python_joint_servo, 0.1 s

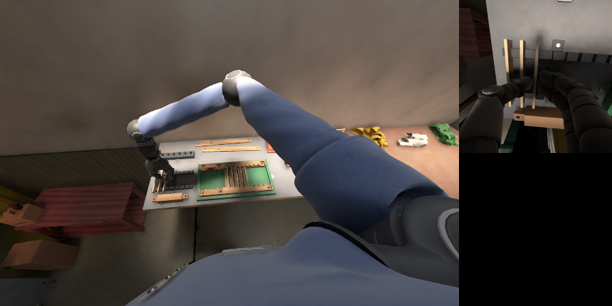R joints 84 -1 -109 86 -68 -6 -83, 672 227 56, 1 5 -100, -17 -98 -5, 12, tips 0 -18 177, 15 17 178, -15 16 178. Torso joints 929. Base. Head -15 50. Camera 133 -21 839, 61 -17 -77, -26 -97 0
arm.servo_j([1.461, -0.016, -1.904, 1.503, -1.183, -0.101, -1.448])
arm.gripper.move(0.012)
arm.move_thumb(0.000, -0.018, 0.177)
arm.move_index(0.015, 0.017, 0.178)
arm.move_middle(-0.015, 0.016, 0.178)
torso.move(0.929)
base.move(0.000, 0.000, 0.000)
head.move(-0.264, 0.881)

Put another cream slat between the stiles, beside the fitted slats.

arm.servo_j([1.452, -0.016, -1.911, 1.497, -1.175, -0.109, -1.453])
arm.move_thumb(0.000, -0.017, 0.177)
